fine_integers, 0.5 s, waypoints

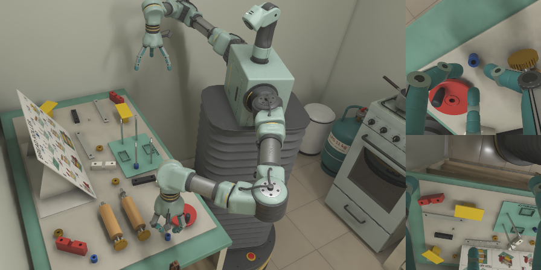R 400 -297 1099, 0 0 -100, 0 100 0, 142, tips 0 -82 147, 71 41 147, -71 41 147. L 388 430 899, 0 1 -100, 94 35 0, 32, tips 0 24 147, 21 -12 147, -21 -12 146. Base. Camera 480 1108 1847, -19 -75 -63, -98 17 9
39953,-29744,109942,-6,-31387,25,14210,0,-8183,14668,7069,4081,14674,-7070,4079,14674,38814,42969,89881,-17836,-25776,-55,3175,0,2376,14676,2055,-1190,14671,-2101,-1185,14625,0,0,0

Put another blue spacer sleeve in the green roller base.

39919,-29759,109960,-8,-31394,11,14210,0,-8180,14669,7067,4080,14675,-7068,4078,14675,38884,43144,84754,-17982,-25755,33,3185,0,2387,14675,2062,-1204,14666,-2119,-1181,14620,-5,7,3
